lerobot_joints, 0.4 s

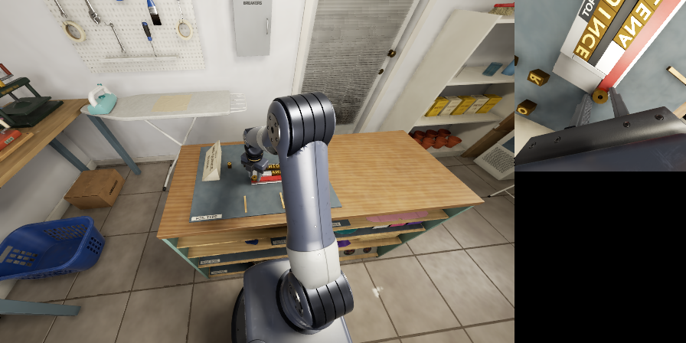R joints -12 40 84 0 55 52, 523 100 46, 0 0 -100, -64 -77 0, 35. Torso joints 512. Base. Head -6 49. Camera 19 145 655, 66 -7 -75, -11 -99 0
{"j1.pos": -12.1, "j2.pos": 40.1, "j3.pos": 84.3, "j4.pos": 0.3, "j5.pos": 55.4, "j6.pos": 51.6, "grip.pos": 32, "t1.pos": 511.9, "forward.pos": 0.0, "left.pos": 0.0, "turn_left.pos": 0.0, "pan.pos": -6.3, "tilt.pos": 48.6}

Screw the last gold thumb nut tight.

{"j1.pos": -12.1, "j2.pos": 40.1, "j3.pos": 84.5, "j4.pos": 0.2, "j5.pos": 55.0, "j6.pos": 1.4, "grip.pos": 32, "t1.pos": 511.9, "forward.pos": 0.0, "left.pos": 0.0, "turn_left.pos": 0.0, "pan.pos": -6.3, "tilt.pos": 48.6}
